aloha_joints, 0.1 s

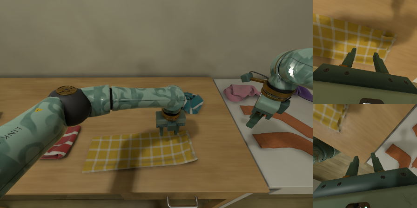R joints 80 65 -73 111 124 -117 34, 433 -335 1032, 0 0 -100, 76 -65 1, 36. L joints 84 -2 -101 68 109 -90 103, 472 -54 897, 0 0 -100, 7 -100 0, 51. Torso joints 369. Base. Head 0 45. Camera 137 -1 1408, 71 0 -71, 0 -100 0
[1.459, -0.034, -1.763, 1.188, 1.905, -1.577, 1.799, 0.46, 1.400, 1.141, -1.271, 1.937, 2.167, -2.044, 0.598, 0.33, 0.369, 0.000, 0.000, 0.000, 0.000, 0.784]

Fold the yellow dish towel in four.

[1.459, -0.036, -1.763, 1.185, 1.905, -1.578, 1.799, 0.46, 1.399, 1.142, -1.270, 1.936, 2.167, -2.042, 0.596, 0.33, 0.369, 0.001, -0.039, 0.002, -0.001, 0.785]
